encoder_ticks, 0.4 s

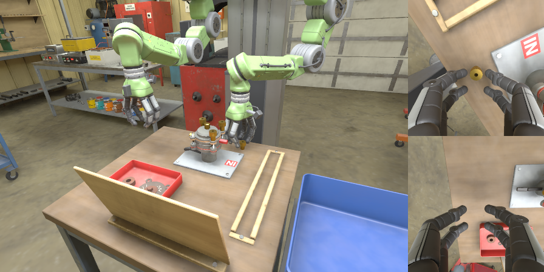R joints 3 -28 77 60 125 141 32, 451 -218 947, 0 0 -100, -1 100 0, 32, tips 18 -24 146, 18 24 147, -18 24 146, -18 -24 147. L joints -32 -49 60 87 138 121 -36, 292 65 849, 0 0 -100, 89 -45 0, 31, tips 19 24 146, 18 -24 146, -18 -24 147, -18 24 146. Torso joints 774. Base. Camera 973 296 1251, -77 -42 -47, -45 89 -5
2083,1728,2929,2736,3468,3657,2407,32,18,-24,146,18,24,147,-18,24,146,-18,-24,147,1682,1492,2730,3042,3622,3428,1634,31,19,24,146,18,-24,146,-18,-24,147,-18,24,146,774,0,0,2048

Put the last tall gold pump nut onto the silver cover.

2083,1728,2929,2735,3468,3658,2407,32,19,-25,147,18,24,147,-18,24,146,-18,-24,147,1682,1492,2730,3042,3622,3428,1634,21,19,18,146,18,-18,146,-18,-16,147,-18,18,146,774,0,0,2048
